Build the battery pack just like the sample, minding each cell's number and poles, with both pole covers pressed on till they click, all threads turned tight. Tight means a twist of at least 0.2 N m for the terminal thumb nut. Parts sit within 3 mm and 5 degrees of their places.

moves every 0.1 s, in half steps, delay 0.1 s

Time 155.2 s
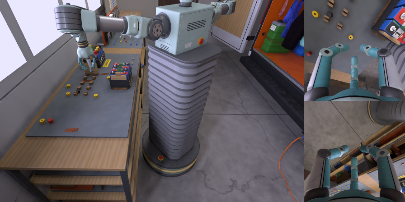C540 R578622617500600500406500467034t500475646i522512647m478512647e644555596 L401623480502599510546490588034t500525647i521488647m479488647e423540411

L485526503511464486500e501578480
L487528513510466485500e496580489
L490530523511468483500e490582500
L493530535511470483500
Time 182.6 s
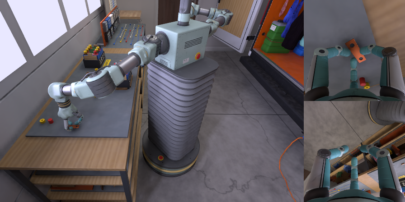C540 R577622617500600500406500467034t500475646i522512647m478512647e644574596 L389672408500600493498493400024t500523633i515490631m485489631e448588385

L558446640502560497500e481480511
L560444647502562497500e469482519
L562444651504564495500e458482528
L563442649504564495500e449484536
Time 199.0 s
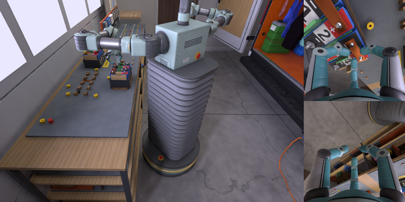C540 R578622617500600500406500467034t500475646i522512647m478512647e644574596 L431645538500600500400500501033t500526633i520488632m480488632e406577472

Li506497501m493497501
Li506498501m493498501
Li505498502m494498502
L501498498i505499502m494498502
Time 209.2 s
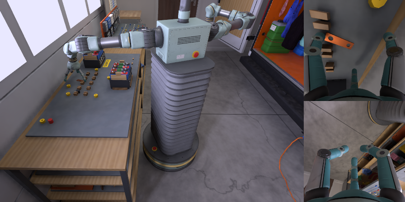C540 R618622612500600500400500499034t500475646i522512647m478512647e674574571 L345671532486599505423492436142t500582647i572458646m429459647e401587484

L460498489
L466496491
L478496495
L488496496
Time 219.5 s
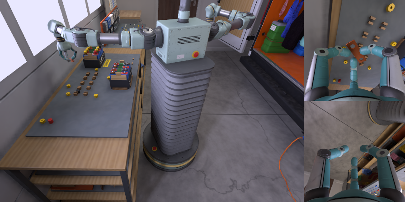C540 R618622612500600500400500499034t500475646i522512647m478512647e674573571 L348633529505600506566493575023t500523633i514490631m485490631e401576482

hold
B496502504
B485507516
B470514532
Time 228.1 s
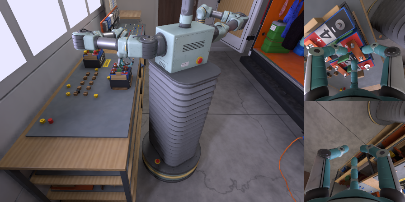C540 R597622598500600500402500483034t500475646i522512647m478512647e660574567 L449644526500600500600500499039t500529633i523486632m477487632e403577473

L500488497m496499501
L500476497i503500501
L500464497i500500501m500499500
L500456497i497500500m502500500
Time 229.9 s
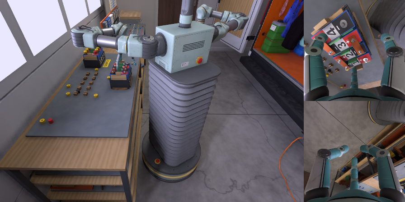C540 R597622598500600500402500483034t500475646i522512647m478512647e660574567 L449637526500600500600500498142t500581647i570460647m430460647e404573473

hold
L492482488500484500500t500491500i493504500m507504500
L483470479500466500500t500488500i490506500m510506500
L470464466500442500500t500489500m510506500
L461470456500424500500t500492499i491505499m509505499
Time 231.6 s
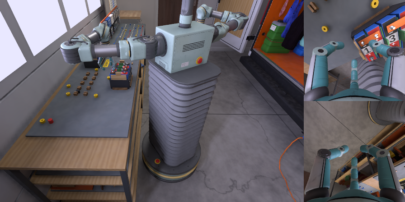C540 R597622598500600500402500483034t500475646i522512647m478512647e660574567 L424633500500600500491500600059t500544647i529483647m471483647e406578431

L452504444500402500500t500488500i495503500m505503500
L449504445500400500500t500488500
L449508445500400500500t500497499i493504498m507504498
L449512445500400500500t500486495i479512490m521512490
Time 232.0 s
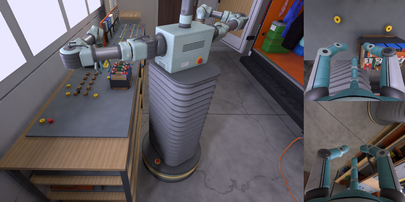C540 R597622598500600500402500483034t500475646i522512647m478512647e660574567 L416633492500600500441500581040t500530647i523487647m477486647e409579421

L451520446500400500500t500498499i497502499m503502499
L451530446499400502500t500488497i489506495m511506495
Re500498503 L451550446499402502500t500503503i511493505m489494505e524510457
L454568448499408502500
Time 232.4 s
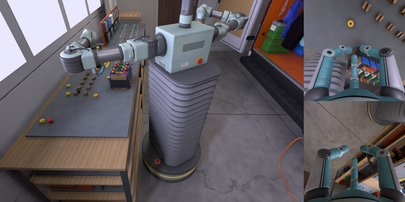C540 R597622598500600500402500483034t500475646i522512647m478512647e660573567 L408637483501600500407501538017t500522644i512493642m488493642e413579412

L461592456502420501500
L469608462502436501500
L480606474500458500500
L490592484500476500500i501500500m499499500
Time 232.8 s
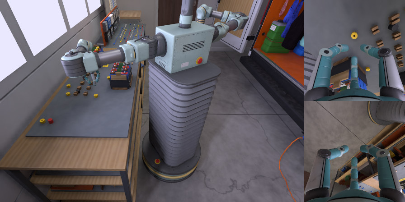C540 R597622598500600500402500483034t500475646i522512647m478512647e659573567 L401652477500600500400500496035t500526647i522487646m478488646e416581409

L498562493
L501536498
L501518498
hold
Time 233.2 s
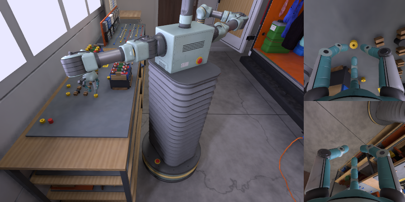C540 R597622598500600500402500483034t500475646i522512647m478512647e659573567 L400662476500600500401500489036t500526647i522487646m478487646e415581410

hold
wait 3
L503498500
L504498501
hold
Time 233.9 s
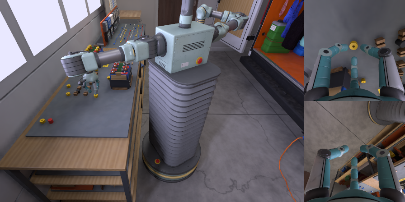C540 R597622598500600500402500483034t500475646i522512647m478512647e660573567 L400663476500600500401500489036t500526647i522487646m478487646e415581410

hold
hold
L503508500
L503520500
L504532498
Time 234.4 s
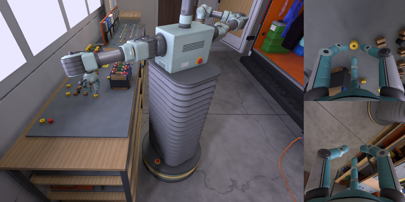C540 R597622598500600500402500483034t500475646i522512647m478512647e660573567 L401664476500600500401500489036t500526647i522487646m478487646e414582411

L504536498
L504536498
L501532498
L501522498
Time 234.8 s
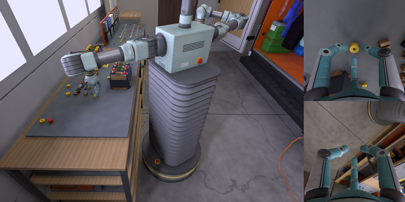C540 R597622598500600500402500483034t500475646i522512647m478512647e660573567 L401670476500600500401500489036t500526647i522487646m478487646e413582413

hold
hold
hold
hold
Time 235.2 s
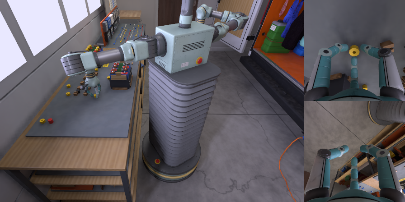C540 R597622598500600500402500482034t500475646i522512647m478512647e660573567 L401672476500600500401500489036t500526647i522487646m478487646e413582414

L501498498t500495500i496502500m504502500
hold
Lt500495500i496502500m504502500
Lt500495500i496503500m504503500
Lt500495500i496503500m504503500
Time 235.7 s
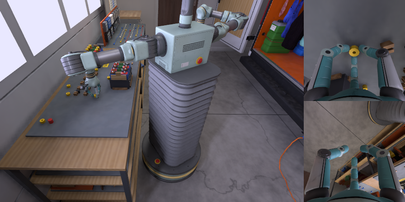C540 R597622598500600500402500483034t500475646i522512647m478512647e660573567 L401672476500600500401500489026t500521647i518489647m482489647e413582414

Lt500499500i496503500m504503500
Lt500499500i499501500m501500500
Lt500495498i495503498m505502498
Lt500491496i491505495m509504495
Lt500489495i488507493m511506494
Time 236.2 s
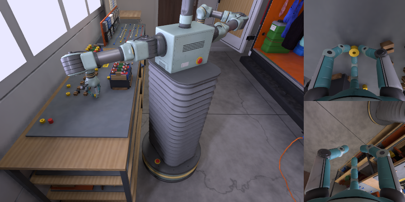C540 R597622598500600500402500483034t500475646i522512647m478512647e660573567 L401672476500600500401500489023t500519647i517490647m483490647e413582414

L501496498t500491496
L501494498m510507495
L501488498i489506495
L501480498
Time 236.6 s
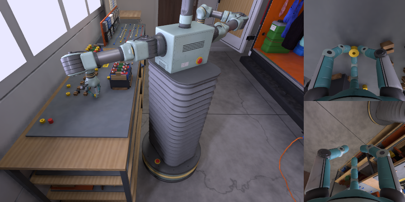C540 R597622598500600500402500483034t500475646i522512647m478512647e660573567 L401672476500600500401500489021t500518646i516491646m484491646e413582413

L503466500
L505448504499496502500
L515426517499484502500
L530402534500468500500t500493497i491506496m509505496
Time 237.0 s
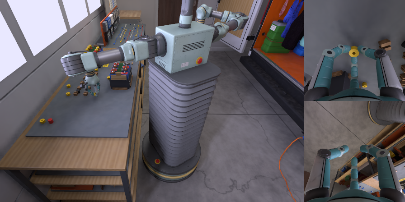C540 R597622598500600500402500482034t500475646i522512647m478512647e660573567 L401666476500600500401500488021t500518646i516490646m484491646e414581412

L548390556500450500500t500494498i493505497m507504497
L564386574500432500500
L576392588500418500500t500493497i491505496m508505496
Re497500500 L583400599500410500500t500492496i490506495m510505495e457482599
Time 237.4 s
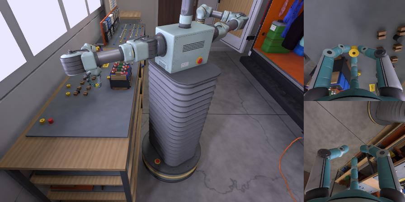C540 R597622598500600500402500483034t500475646i522512647m478512647e659573567 L409650485500600500408500461021t500518647i517491647m484491646e411581417

L586410601501406498500t500491496i489506495m511506495
L584418600501408498500i489506494
L576436588501416498500
L562458570500434500500
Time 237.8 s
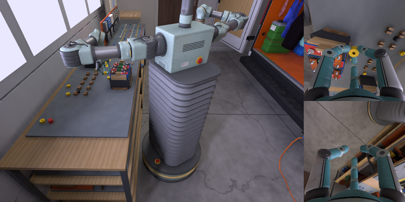C540 R597622598500600500402500482034t500475646i522512647m478512647e660573567 L422636501500600500437500422021t500518646i516490646m484490646e405577435

L542480546500454500500
L524498524500474500500
L510506510
L503508502501496498500
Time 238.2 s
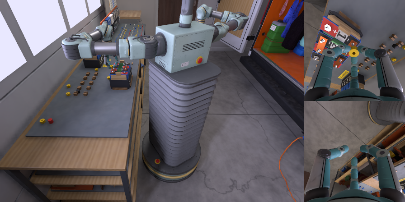C540 R597622598500600500402500482034t500475646i522512647m478512647e660574567 L428633509499600500459499409021t500518646i516490646m484491646e403576444

hold
hold
hold
L500498497
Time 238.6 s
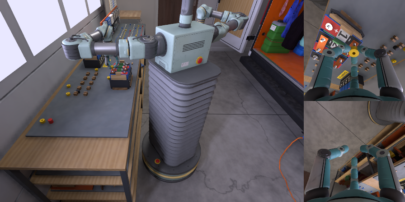C540 R597622598500600500402500483034t500475646i522512647m478512647e660574567 L429634509500600500460500408021t500518646i516490646m484491646e403576444

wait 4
L500498497
hold
hold
L502506494
L505514494
L505518494
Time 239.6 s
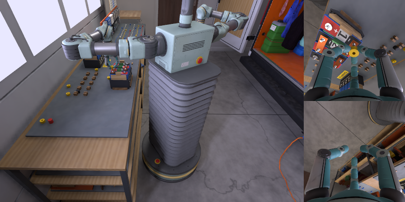C540 R597622598500600500402500482034t500475646i522512647m478512647e660574567 L428635509500600500460500408021t500518646i516490646m484491646e403577443

L502516497
L500514497i489506495m511507494
L500512497
L501510498
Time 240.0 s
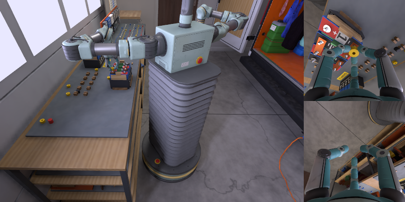C540 R597622598500600500402500482034t500475646i522512647m478512647e660574567 L429638508500600500460500408021t500518646i516490646m484491646e403578443

L501508498
L501506498t500493497i491505496m509506495
Lt500494498i493504497m507505497
hold
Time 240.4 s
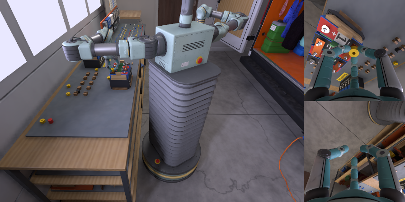C540 R597622598500600500402500482034t500475646i522512647m478512647e660574567 L429639508500600500460500408021t500518647i516490646m484491646e403578443

Lt500493497i491505496m509505496
Lm510506495
Lt500491496i489506495m511507494
L500500497499518502500
L501500498499548502500
L501500498500586503500m511506495e500490503
L500500500500618500500
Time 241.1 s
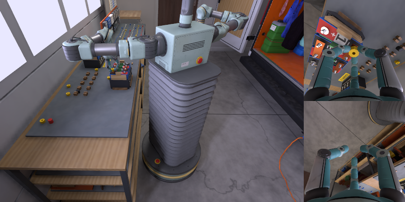C540 R597622598500600500402500483034t500475646i522512647m478512647e660573567 L429639508500600500448499414021t500518646i516490646m483492646e403578443

L498500499500638500500
L500500500500648500500
L501500498500652500500
L501500498500654500500i491508495e500486500
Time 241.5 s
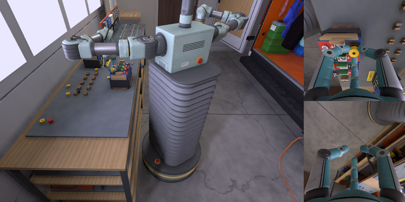C540 R597622598500600500402500482034t500475646i522512647m478512647e660574567 L429639509499600500405500470021t500518646i516490646m483492646e403576443

L501500498500654500500
L501500498500654500500
L501500498500654500500
L502500497500654500500m512504494
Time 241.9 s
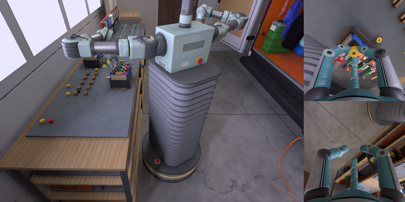C540 R597622598500600500402500483034t500475646i522512647m478512647e660573567 L429639509500600501420500559021t500518647i516490646m484491646e403574443

L502500497500654500500e500486503
L502500497500654500500
L502500497500654500500
L502500497500654500500
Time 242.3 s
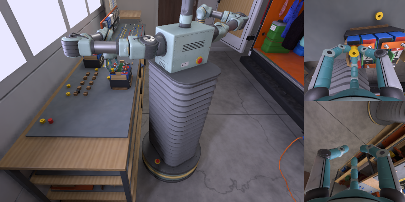C540 R597622598500600500402500483034t500475646i522512647m478512647e660574567 L429639509500600501490500600021t500518647i516491646m484491646e403573444

L501500496500654500500
L501500496500654500500e500484503
L501500496500654500500
L501500496500654500500
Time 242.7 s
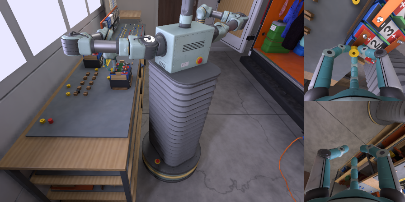C540 R597622598500600500402500483034t500475646i522512647m478512647e660574567 L429639509501600500559499581021t500518647i516491646m484491646e403571444

L501500496500652500500
L499500494500652500500
L498500496500654500500
L498500496499654502500e501482508
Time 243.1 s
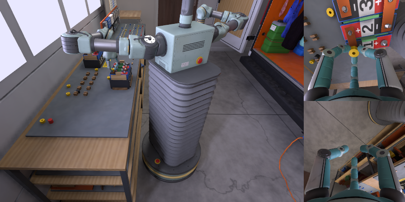C540 R597622598500600500402500483034t500475646i522512647m478512647e660574567 L429639509501600500599499511021t500518647i517491646m484491646e403569444

L500500497499654502500
L500498497500654500500i489506495m510505495
L500500497500646500500
L498500496500632500500
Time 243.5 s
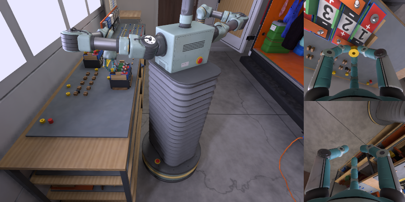C540 R597622598500600500402500482034t500475646i522512647m478512647e660574567 L429639508500600500575500434021t500517646i516490646m484491646e404567444

L500500497500602500500
L500498497500564500500
hold
hold
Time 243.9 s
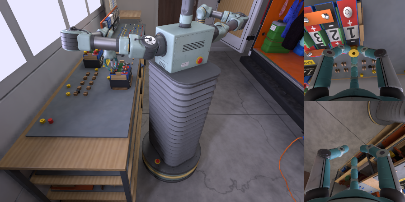C540 R597622598500600500402500482034t500475646i522512647m478512647e660574567 L429639508500600500531500405021t500517646i516490646m484491646e404566444

Lt500494498i493506497m508503497
hold
Lt500496498i495504497m506503498
Lt500498499i498501499m502501499
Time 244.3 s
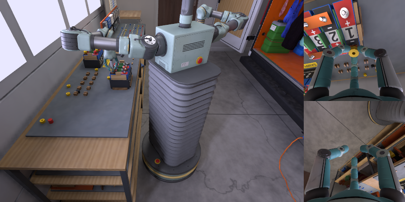C540 R597622598500600500402500482034t500475646i522512647m478512647e660574567 L429639508500600500529500404022t500518647i517490646m483490646e404566444

Lt500501500i500499500m499500500
Lt500502500i501499500m498499500
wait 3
Lm501501500
L500496497
L500488500500496500500
L500478500500486500500
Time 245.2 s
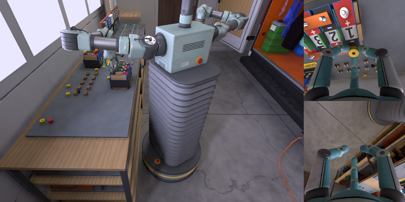C540 R597622598500600500402500482034t500475646i522512647m478512647e660574567 L429639508500600500529500404025t500520647i518489647m482490646e404566444

L500478500502458501500
L500484500502426501500e500496500
L501494498502392501500e498502499
L501498498501366498500t500501500
